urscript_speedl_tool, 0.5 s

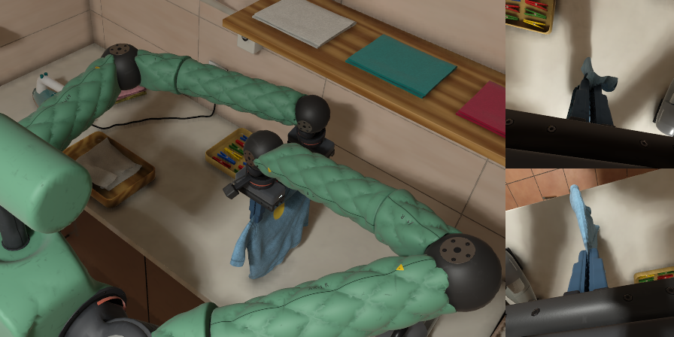R 95 1033 951, 1 100 1, -78 0 63, 2. L 236 1029 1127, 15 97 18, 78 0 -63, 4. Base. Camera 1340, 6 68 73, 100 -8 0

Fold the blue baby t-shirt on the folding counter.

speedl(in_tool([-0.007, -0.008, 0.001, 0.00, 0.03, 0.00]), a=5) # right
rq_move(254) # right
speedl(in_tool([0.003, 0.008, 0.008, 0.00, 0.00, 0.00]), a=5) # left
rq_move(242) # left
set_base([0.000, 0.000, 0.000])
